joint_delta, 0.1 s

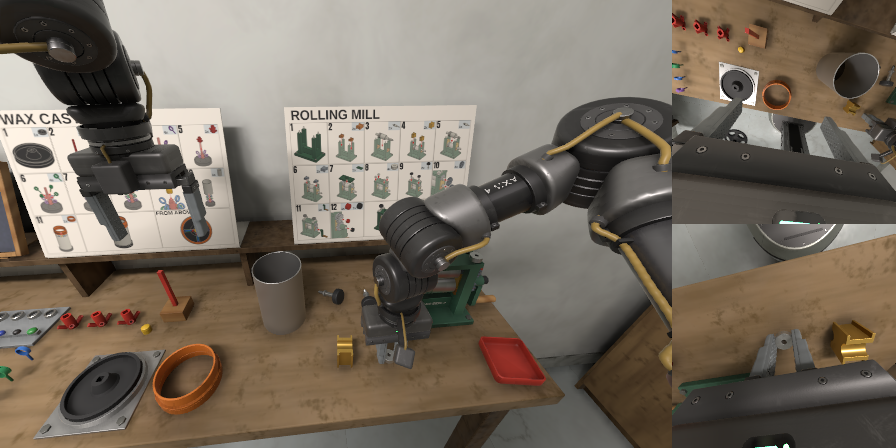R joints 116 19 -114 127 -63 11 14, 412 -139 30, 0 -1 -100, -3 100 -1, 22. L joints 148 21 -127 97 -75 51 154, 486 227 293, 0 0 -100, 0 -100 0, 110. Torso joints 598. Base. Camera 140 -9 497, 85 -8 -52, -10 -100 0

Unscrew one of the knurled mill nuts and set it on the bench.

R482496492497503480509490 L499501501502501499501500 B500500500
